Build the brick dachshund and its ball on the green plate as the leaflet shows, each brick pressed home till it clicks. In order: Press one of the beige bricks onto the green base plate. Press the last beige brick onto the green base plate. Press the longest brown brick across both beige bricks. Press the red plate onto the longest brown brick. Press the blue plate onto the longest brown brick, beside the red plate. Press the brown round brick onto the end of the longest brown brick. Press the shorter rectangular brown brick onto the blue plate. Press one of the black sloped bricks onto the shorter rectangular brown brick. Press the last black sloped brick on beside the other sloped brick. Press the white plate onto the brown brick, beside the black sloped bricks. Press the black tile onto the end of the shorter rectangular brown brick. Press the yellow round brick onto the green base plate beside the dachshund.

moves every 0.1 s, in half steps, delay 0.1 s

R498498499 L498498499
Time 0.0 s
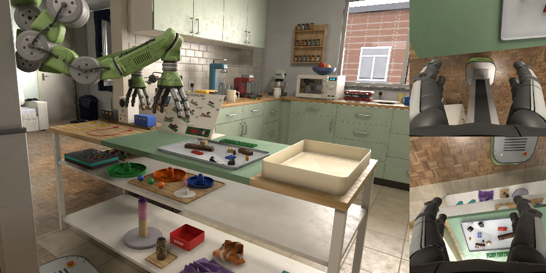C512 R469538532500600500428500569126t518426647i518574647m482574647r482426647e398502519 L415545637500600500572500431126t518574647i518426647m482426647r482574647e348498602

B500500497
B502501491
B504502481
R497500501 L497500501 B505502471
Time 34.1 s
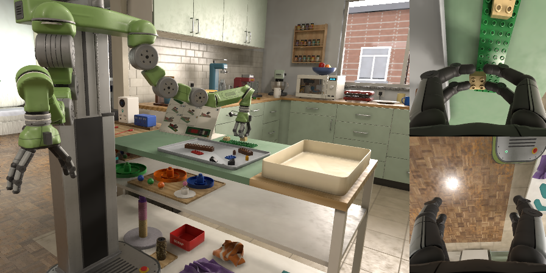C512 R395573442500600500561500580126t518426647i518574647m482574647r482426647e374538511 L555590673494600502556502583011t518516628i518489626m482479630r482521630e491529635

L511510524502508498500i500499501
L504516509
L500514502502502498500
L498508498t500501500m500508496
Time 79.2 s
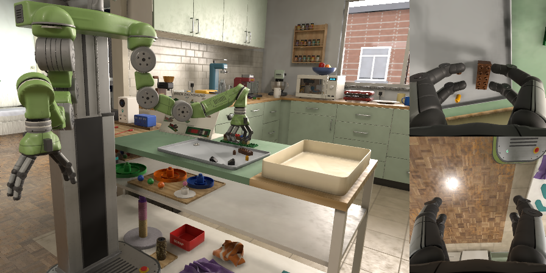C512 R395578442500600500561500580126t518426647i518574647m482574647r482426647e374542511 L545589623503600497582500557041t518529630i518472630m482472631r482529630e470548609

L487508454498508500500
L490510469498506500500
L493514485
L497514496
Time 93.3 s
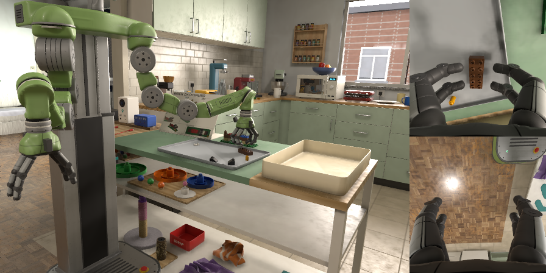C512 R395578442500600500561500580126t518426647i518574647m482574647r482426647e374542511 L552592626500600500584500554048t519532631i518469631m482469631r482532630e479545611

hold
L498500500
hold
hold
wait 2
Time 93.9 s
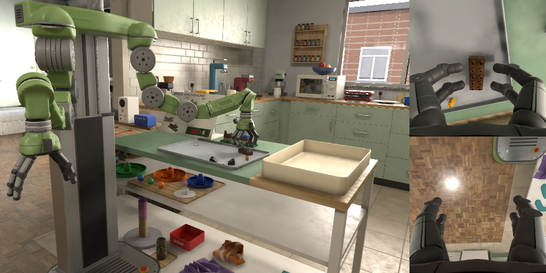C512 R395578442500600500561500580126t518426647i518574647m482574647r482426647e374542511 L552593626500600500584500554048t519532631i518469631m482469631r482532630e478546611

L498498502
hold
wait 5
L496510499
L493520497
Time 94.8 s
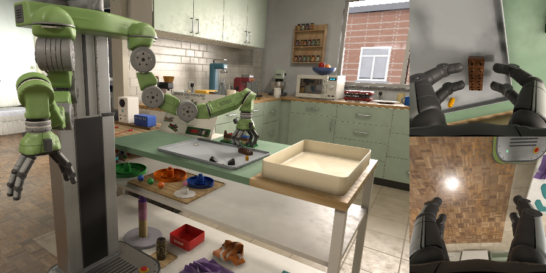C512 R395578442500600500561500580126t518426647i518574647m482574647r482426647e374542511 L553593627500600500584500554048t519532631i518469631m482469631r482532630e478546612

L493522497
L494518499
hold
L496502501
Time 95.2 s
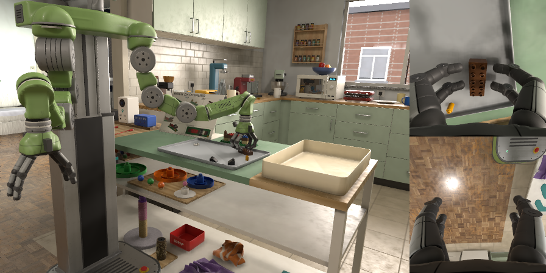C512 R395578442500600500561500580126t518426647i518574647m482574647r482426647e374542511 L552598626500600500584500554048t519532631i518469631m482469631r482532630e477548611

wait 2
Lt500498500i500503500m500503500r500497500
Lt500492500i500508500m500509500r500492500
Lt500489500i500512500m500512500r500488500
Lt500489500i500512500m500512500r500488500
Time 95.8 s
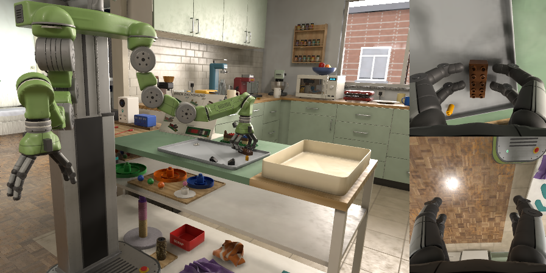C512 R395578442500600500561500580126t518426647i518574647m482574647r482426647e374542511 L552598626500600500584500554039t519528631i518473631m482473631r482527630e477548611

Lt500500499i500502499m500502499r500499499
Lt500498497i500504497m500505496r500496497
Lt500500498i500502498m500503497r500498498
Lt500497499i500504499m500504498r500496499
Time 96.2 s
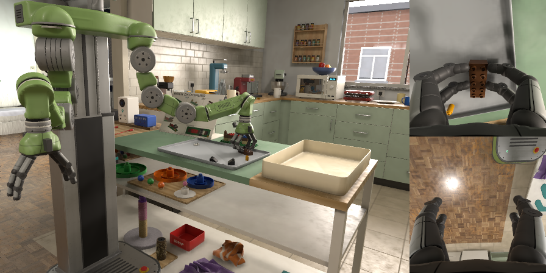C512 R395578442500600500561500580126t518426647i518574647m482574647r482426647e374542511 L551598626500600500584500554027t519522629i518479629m482480629r482522629e477548611

hold
Lr500496499
hold
Li500503499
hold
L498496500
L498490500i500504499m500504499
L498484500t500497499i500504498m500505498r500495498
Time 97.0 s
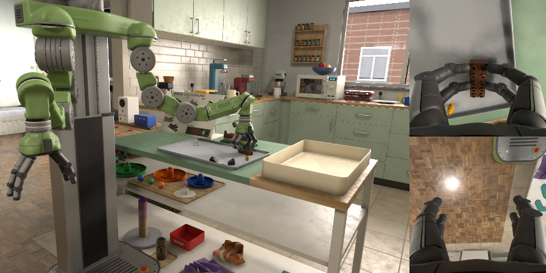C512 R395578442500600500561500580126t518426647i518574647m482574647r482426647e374542511 L552597626500600500584500554026t519522630i518480630m482480629r482521630e477548611

L498480500i500505498m500506498r500494498
L498478500t500496498i500506497m500507497r500493497
L498482500i500507497r500492497
Lt500495498i500508497m500508497
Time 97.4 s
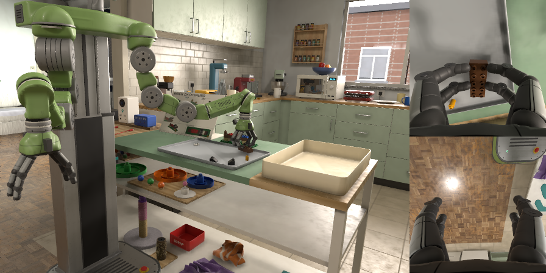C512 R395578442500600500561500580126t518426647i518574647m482574647r482426647e374542511 L552594626500600500584500554026t519522630i518480630m482480630r482521630e477547611

Lt500494497i500509496m500509496r500490496
L498498498m500510495
Lt500493497i500510495m500511495r500489495
Li500511495m500512495r500488495
Lt499492496i500512494m500512494r500487494
L498498502m500513494
L500492508500498500500
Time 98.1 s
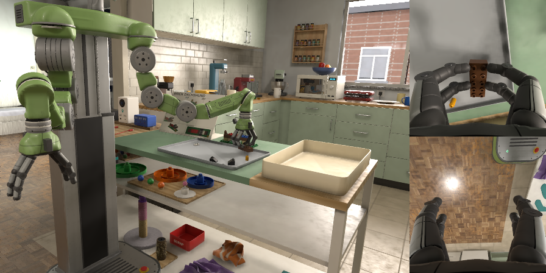C512 R395578442500600500561500580126t518426647i518574647m482574647r482426647e374542511 L552593626500600500584500554026t518522630i518480630m482480630r482521630e478546611

L502486518500496500500
L504482542500490500500
L508478570500484500500
L512474589500482500500
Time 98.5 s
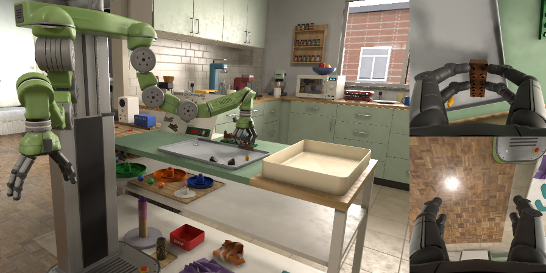C512 R395578442500600500561500580126t518426647i518574647m482574647r482426647e374542511 L553590633500600500581500559026t518522630i518480630m482480630r482521630e480543616

L513472597500480500500
L514472599502478500500
L513472597502480500500
L510472592502480498500
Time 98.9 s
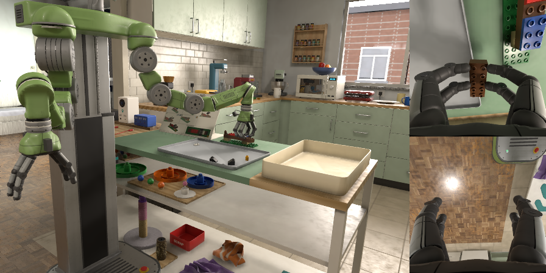C512 R395577442500600500561500580126t518426647i518574647m482574647r482426647e374542511 L556585654499600500571501570026t518522630i518480630m482480630r482521630e487535627

L509474584502482498500
L508478570502486500500
L507484556502488500500
L504496538502492498500
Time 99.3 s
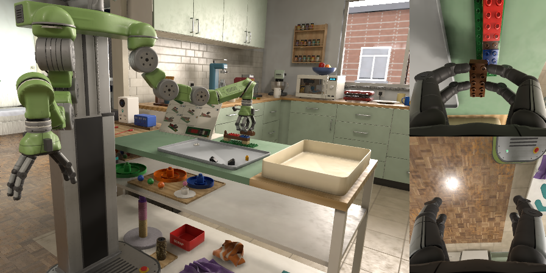C512 R395577442500600500561500580126t518426647i518574647m482574647r482426647e374542511 L558581670499600500563501578026t518522630i518480630m482480630r482521630e491529634

L500506522500496498500
L500512508
L498512500
L498508498
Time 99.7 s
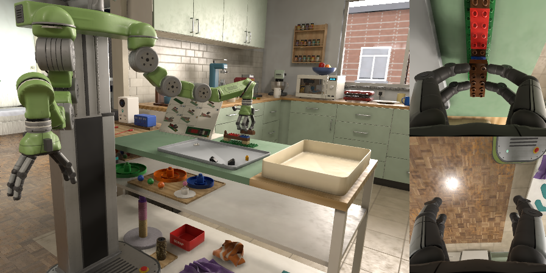C512 R395577442500600500561500580126t518426647i518574647m482574647r482426647e374542511 L559582675499600499559501580026t518522630i518480630m482480630r482521630e493526638

hold
hold
hold
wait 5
L496500501502498498500
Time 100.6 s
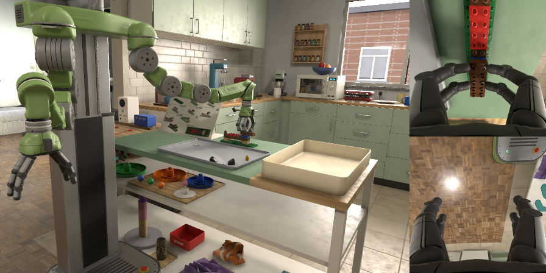C512 R395577442500600500561500580126t518426647i518574647m482574647r482426647e374542511 L559583675500600500559500580026t518522630i518480630m482480630r482521630e492527637

L496502501t501492496i499512494m499513494r499487493
L496504501
L498506500
L498508500
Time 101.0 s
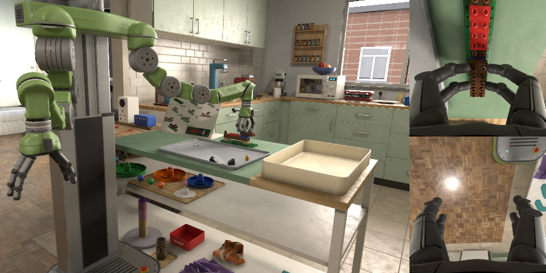C512 R395577442500600500561500580126t518426647i518574647m482574647r482426647e374542511 L559584676501600500559499581026t519522630i518480630m482480630r482521630e492528637

L496508499
L496516499
L496522499
L496530499
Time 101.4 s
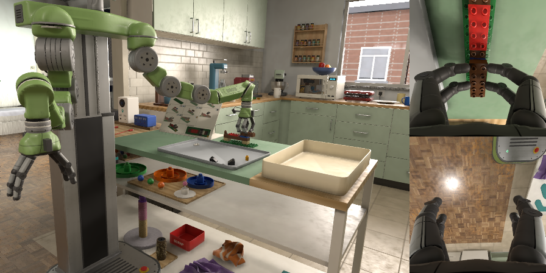C512 R395578442500600500561500580126t518426647i518574647m482574647r482426647e374542511 L559585676501600501559499581026t519522630i518480629m482480629r482522630e492528637

L496536499
L496536499
hold
hold
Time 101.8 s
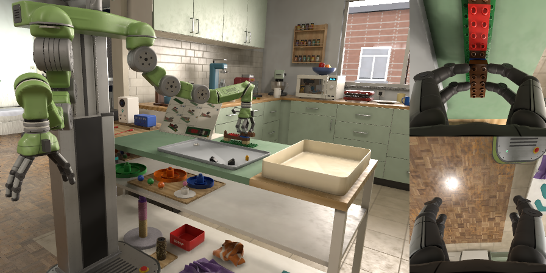C512 R394578442500600500561500580126t518426647i518574647m482574647r482426647e374542511 L559585676502600501559498581027t519522629i518480628m482480628r482522629e492528637

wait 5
L496514499
L496496499
L496494499500500500500
L496496499503500495500
